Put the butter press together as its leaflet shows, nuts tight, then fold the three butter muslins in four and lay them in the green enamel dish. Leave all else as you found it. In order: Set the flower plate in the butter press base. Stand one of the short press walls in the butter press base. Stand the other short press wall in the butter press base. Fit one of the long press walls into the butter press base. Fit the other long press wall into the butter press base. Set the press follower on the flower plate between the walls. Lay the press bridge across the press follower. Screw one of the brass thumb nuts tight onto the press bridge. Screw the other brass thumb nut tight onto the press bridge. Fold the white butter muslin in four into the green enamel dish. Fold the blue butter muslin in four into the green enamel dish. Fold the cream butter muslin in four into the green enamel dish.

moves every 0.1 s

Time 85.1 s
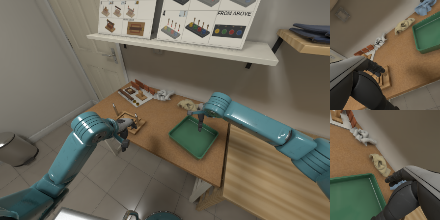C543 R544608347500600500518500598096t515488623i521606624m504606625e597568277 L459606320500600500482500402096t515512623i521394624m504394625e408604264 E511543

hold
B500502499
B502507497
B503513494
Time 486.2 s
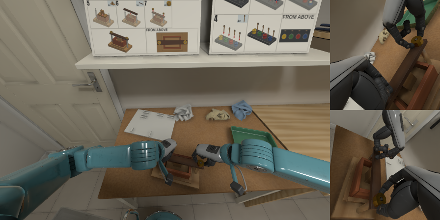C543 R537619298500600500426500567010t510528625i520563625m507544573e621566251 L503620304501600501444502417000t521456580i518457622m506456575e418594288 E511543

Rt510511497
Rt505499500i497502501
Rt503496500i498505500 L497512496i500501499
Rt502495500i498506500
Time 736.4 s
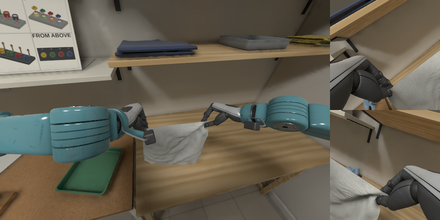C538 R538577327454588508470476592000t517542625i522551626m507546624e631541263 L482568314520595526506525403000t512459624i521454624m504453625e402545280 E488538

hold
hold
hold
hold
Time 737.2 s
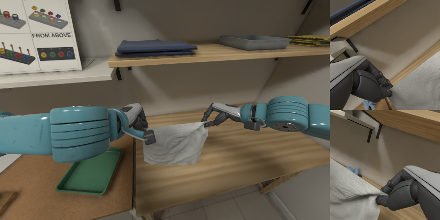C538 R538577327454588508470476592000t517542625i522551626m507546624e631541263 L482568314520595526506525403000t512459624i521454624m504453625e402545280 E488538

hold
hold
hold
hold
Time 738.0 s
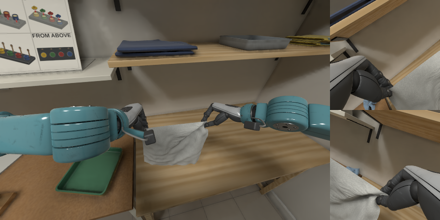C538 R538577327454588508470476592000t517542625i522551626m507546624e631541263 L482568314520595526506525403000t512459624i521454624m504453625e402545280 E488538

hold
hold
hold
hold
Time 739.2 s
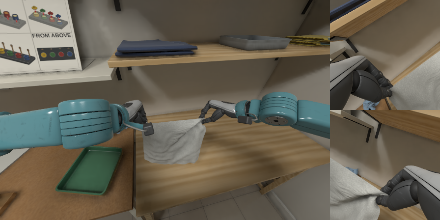C538 R537577333454588507470476592000t517542625i522551626m507546624e629544267 L480569320521594526506525403000t512459624i521454624m504453625e401546279 E488538

R495500522 L495501523
R495500524 L494502524
R495501524 L495502524e496499498
R495501524 L495501524
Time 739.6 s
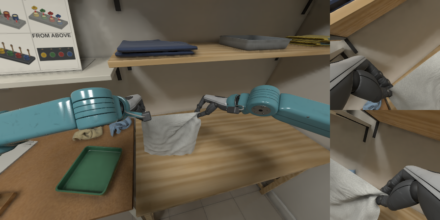C538 R535577343454588507470477592000t517542625i522551626m507546624e625549275 L478569331521594526506525403000t512459624i521454624m504453625e399546278 E488538

R495501524 L495501524
R495501524e488505518 L495502523
R494501524501500499500 L495502524
R495500524 L495502524
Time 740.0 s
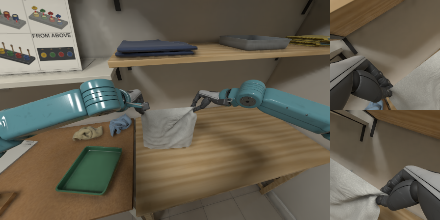C538 R532578353454589508469476592000t517542625i522551626m507546624e620552283 L476570341521594526506525403000t512459624i521454624m504453625e400547279 E488538

R495501523 L495501523
R495501523 L495501523500500499500
R495501523 L495502523
R495501522 L495502522
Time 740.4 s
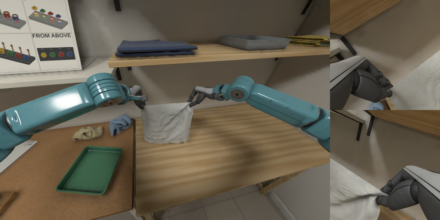C538 R530578363454589508469476592000t517542625i522551626m507546624e615554289 L474571351521594526507525403000t512459624i521454624m504453625e402547280 E488538

R496500519 L496501519501500500500
R497500514 L497500514e501496501
R498500509 L498500509e501497501
R499500504
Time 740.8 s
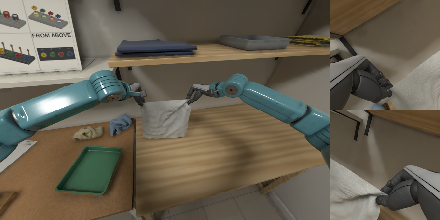C538 R529578369455589508469476592000t517542625i522551626m507546624e611556293 L473571356521594526506526404000t512459624i521454624m504453625e403547281 E488538

L500500501
hold
R500500500
hold
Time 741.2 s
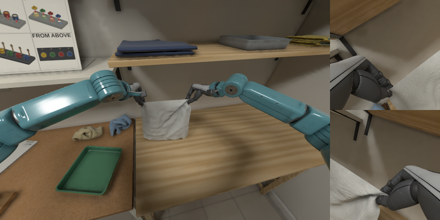C538 R529578369454589508469476592000t517542625i522551626m507546624e611556293 L473571357521594526506526404000t512459624i521454624m504453625e403547281 E488538

hold
hold
R501502498 L500502498
R501505496 L501505496
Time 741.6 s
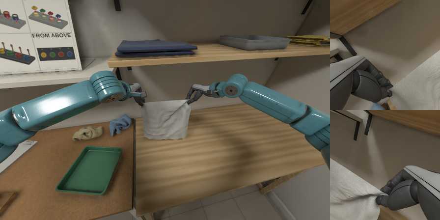C538 R529579368454589508470476592000t517542625i522551626m507546624e611556293 L473572356521594526506526404000t512459624i521454624m504453625e403547281 E488538

R502507494 L501508494
R502508492 L502509492
R502510490 L502511490
R502513488 L502513488
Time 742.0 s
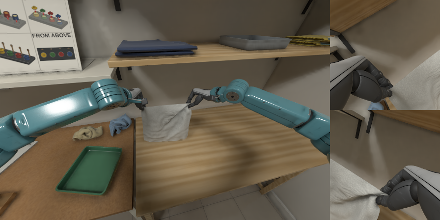C538 R530583365454589508470476592000t517542625i522551626m507546624e613557291 L473576352521594527507526404000t512459624i521454624m504453625e402550280 E488538

R503515487500500499500 L502516487
R503517485 L503518485
R504518484 L504520484499500499500
R504519483 L504520483500500499500
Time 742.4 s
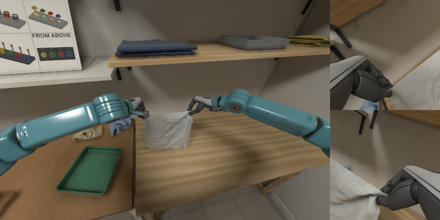C538 R532590358455589508469476592000t517542625i522551626m507546624e616558286 L475584346522594526507525403000t512459624i521454624m504453625e400555278 E488538

R504519484501500499500 L503520483e495511494
R503518484 L503520483501500499500e495511494
R503518484501500499500 L504521483e496513494
R504519484 L504521483e498514494
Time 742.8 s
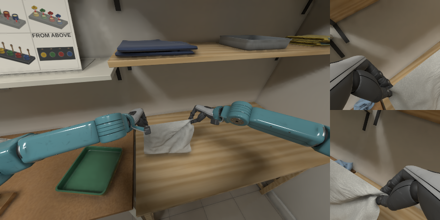C538 R533598351457590510469475592000t517542625i522551626m507546624e620559281 L477593338523593527507527404000t512459624i521454624m504453625e398560275 E488538

R504519484501500499500 L504520483500500499500e498514493
R503518483 L503521482501500499500e498515493
R503518483501500499500 L503521482e498515493
R503518484 L504520483501500499500e500515493
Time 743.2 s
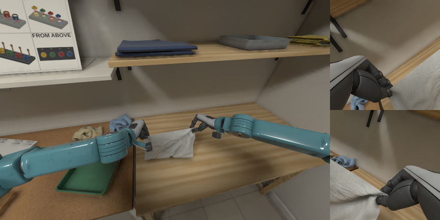C538 R535606344458590511469474591000t517542625i522551626m507546624e622560277 L478601331524593528507527404000t512459624i521454624m504453625e398566272 E488538

R504518484501500499500 L504519483e500515493
R504518483 L504520482e500515493
R504517482501501500500 L504520482501499499500e501515492
R504517482501501500500 L504519482
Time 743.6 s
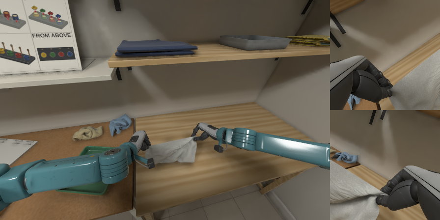C538 R536614337458590513470473591000t517542625i522551626m507546624e624561272 L480610324525592530509529405000t512459624i521454624m504453625e398573269 E488538

R504517482501500500500 L504519481501500499500
R504517483501500500500 L504519481501500499500
R504516482501500499500 L503519482501500498500
R504516481501500499500 L504519481
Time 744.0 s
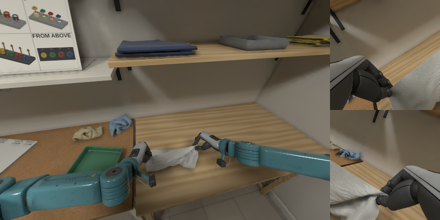C538 R538621330459590515469471591000t517542625i522551626m507546624e626562268 L481618316527591531509530405000t512459624i521454624m504453625e398580265 E488538

R504516482502501500500 L504519481501499499500e502513491
R504516482 L504518481501499499500e503513492
R504515482501500500500 L504517482501500499500e502513490
R504515482501500499500 L504517482501500499500e502513489
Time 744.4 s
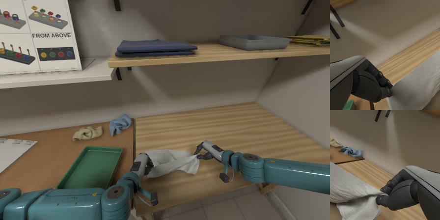C538 R540627322459590517470469590000t517542625i522551626m507546624e627563264 L483625308528590533510531406000t512458624i521454624m504453625e399586260 E488538

R504513484 L503516484501500499500e502512490
R503511486501500500500 L503514486e502511491
R503509488501500500500 L502511488e502508493
R502508489 L502509489501500499500e502506494
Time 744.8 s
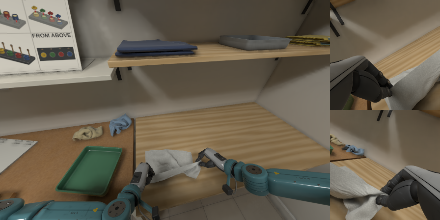C538 R541632316460590518470468590000t517542625i522551626m507546624e628564261 L484631302529590534510532406000t512459624i521454624m504452625e400590257 E488538

R501506492 L502507492
R501504495 L501506495
R501502498
R501501499 L500501499
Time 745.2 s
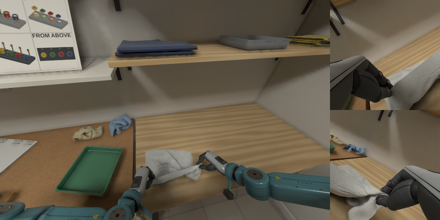C538 R541633314460590518470468590000t517542625i522551626m507546624e628564260 L485633300529589534511533406000t512459624i521454624m504453625e400591255 E488538

hold
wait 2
R500500500501500500500
hold
hold
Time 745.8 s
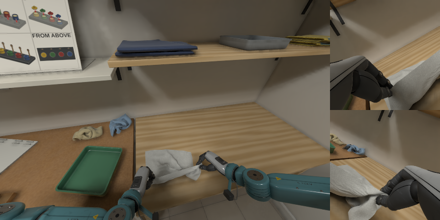C538 R541633314460589519470468590000t517542625i522551626m507546624e628564259 L485633300529589534511533406000t512459624i521454624m504453625e400591255 E488538

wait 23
Rt501526487i496480490m498494496
Rt500520492i497484493m498496498
Rt499515494i497487495m498498499
Rt498512495i497489496m498499499
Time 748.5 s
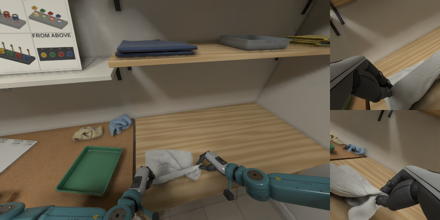C538 R541633314460589519470467590000t517542625i522551626m505545624e628564259 L485633300529589534511533406000t512459624i521454624m504453625e400591255 E488538

Rt498510496i497490496
R501500500t499509497i499491497m500501500
R502500501t499508497i499493497
R503500501t499508498i499494498
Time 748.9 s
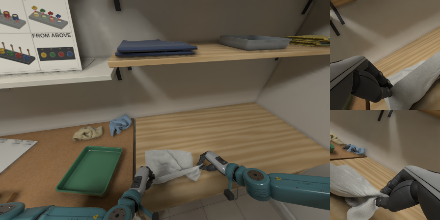C538 R542633314460589519470467590000t516539625i522550625m504547625e628564259 L485633300529589534511533406000t512459624i521454624m504453625e400591255 E488538

R504500501m500499500
R504500501t499508498i499495498
R504500500m500499500
R504500500t500507498
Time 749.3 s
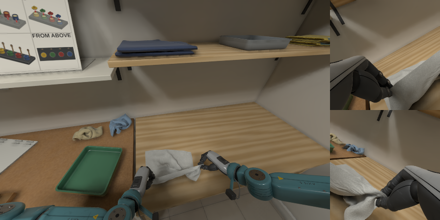C538 R544633315460589519470467590000t516539625i521550625m504548625e629563259 L485633300529589534511533406000t512459624i521454624m504453625e400591255 E488538

R505500501
R505500501t500507498
R504500501
R504500501
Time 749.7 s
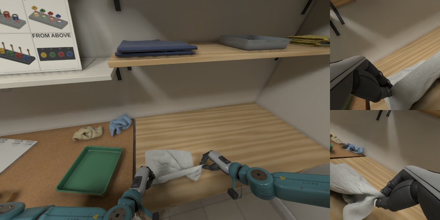C538 R545633315460589519470467590000t516538626i521550625m504548625e629561259 L485633300529589534511533406000t512458624i521454624m504453625e400591255 E488538

R504500501
R503500501i500496499
R502500500t500507498
R502500500
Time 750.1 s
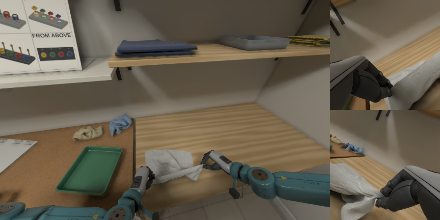C538 R547633315460589519470467590000t516539625i522551626m504548625e629560259 L485633300529589534511533406000t512459624i521454624m504453625e400591255 E488538

hold
Ri499495498
hold
hold
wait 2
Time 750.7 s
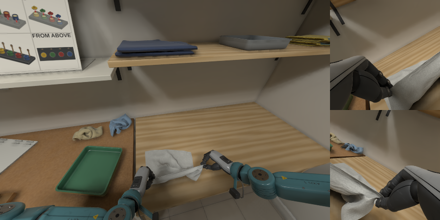C538 R547633315460589519470467590000t516538626i522550625m504548625e629560259 L485633300529589534511533406000t512459624i521454624m504453625e400591255 E488538

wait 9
Rt500511497i499493498m500498499 Lt506474488i498515492m501509495
Rt501517494i498490496m500496498 Lt505476490i498513494
Rt501521492i498487494m500495497 Lt505478491i498512494m501508496
R500497502i498486494 L499497502t505480492
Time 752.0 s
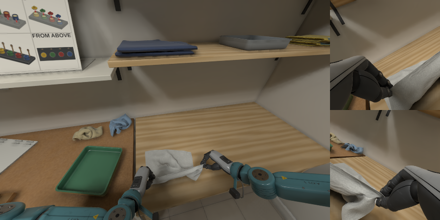C538 R547633315460589519470468590000t516540625i522551626m504547625e629560259 L485633300529589534511533406000t512459624i522455624m504453626e400591255 E488538

R499493503499500500500 L499493504499500500500t505481492i498511495m501507496
R498489506 L498489507t504481493i498509496
R497485508498500499500 L498486510499500500500
R497481511 L497482512498500500500t504482493i497508496
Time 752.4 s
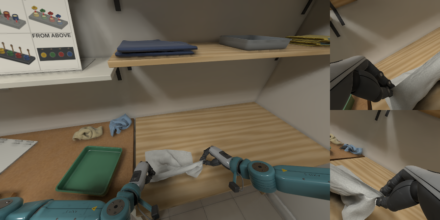C538 R546628318460590517470470590000t516541625i522551626m504547625e630557260 L484628303529590533510531406000t513459624i524456623m504453626e400589257 E488538

R497479513498499499500 L496479514497500500500i495506497
R497478513498499499500 L496479515m500507496e496483513
R497478514498500499500 L497478515498501500500t504483494i497509496
R497478514498500500500 L497478515498501500500m501507497
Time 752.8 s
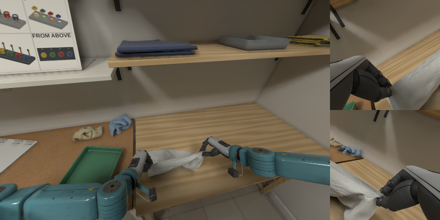C538 R545619324462591514469473591000t516541625i522551626m504547625e630553263 L483618309529591529510528404000t512458624i521452625m502453626e398583262 E488538

R496478514498499500500 L496479515498501500500
R496479515498499499500 L496479516498501500500
R497479515498500499500 L497479516498500500500
R497479515 L497479516
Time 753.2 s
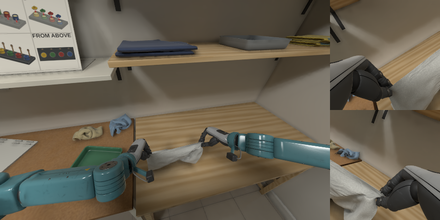C538 R543610330463592511468476591000t516541625i522551626m504547625e629552265 L481609316529592526509525404000t512458624i521453625m503452626e397577266 E488538

R497479515 L497479516e498483509
R496480516 L496480516
R496480517 L496480517
R497480517 L496481517
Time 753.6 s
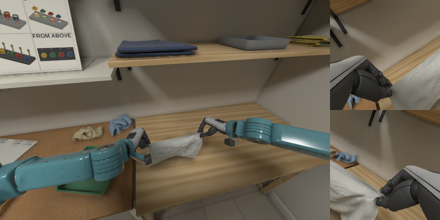C538 R542601337463592511468476592000t516541625i522551626m504547625e628553268 L480601323529592527509525404000t512458624i521453625m503452626e396570269 E488538

R497480517 L496480516
R497483515 L496483515
R497486513 L497486513
R498490510 L498489510
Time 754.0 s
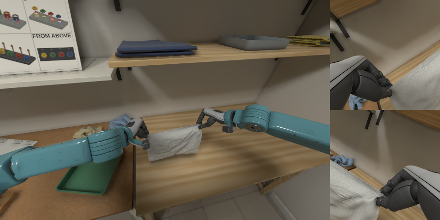C538 R540594343462592511468476592000t516541625i522551626m504547625e626555272 L478594329529592527509525404000t512458624i521453625m503452626e396566271 E488538

R499493507e498499505 L499492506
R499496503e499498503 L499496503
R500498501e500498501
hold
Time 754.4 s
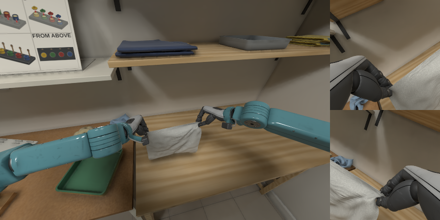C538 R540593344463592511468476592000t516541625i522551626m504547625e625555273 L478593330529592527509525404000t512458624i521453625m503452626e396564272 E488538

hold
hold
hold
R501500497 L500500497
R501500494499499500500 L501500494499501500500e499497500
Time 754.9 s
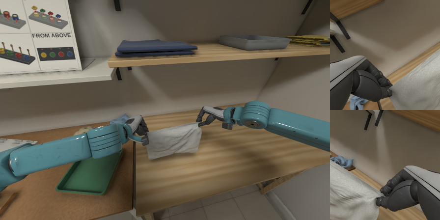C538 R540593343462592511468476592000t516541625i522551626m504547625e626555273 L478592330529592527509525404000t512458624i521453625m503452626e396564272 E488538

R502500491 L502501491e499497500
R503501489 L503501488498501500500
R503502485499500500500 L504502485
R504503483498499499500 L504503483498501500500
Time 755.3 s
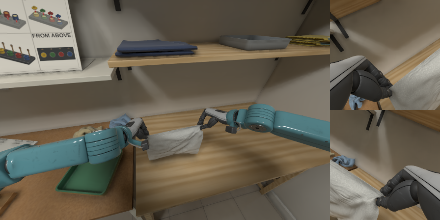C538 R541593339462592510467477592000t516541625i522551626m504547625e627551270 L479593325530592524508523403000t512458624i521453625m503452626e396564272 E488538

R504504482498499499500 L504504482498501500500
R504505481498499499500 L504505481497501500500
R504506481498499499500 L504506482497501500500
R504507482497499499500 L504507483497501500500
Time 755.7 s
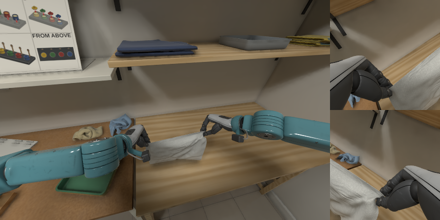C538 R543595331464593507465480592000t516541625i522551626m504547625e630546265 L481595317530593521507519402000t512458624i521453625m503452626e396566271 E488538

R503510484497499499500 L504510483497501500500e501504499
R503512485497499499500 L503512484497501500500e501505498
R504514485497499499500 L503514485497501500500e501507497
R504516485497499499500 L503516485497501500500e501509496
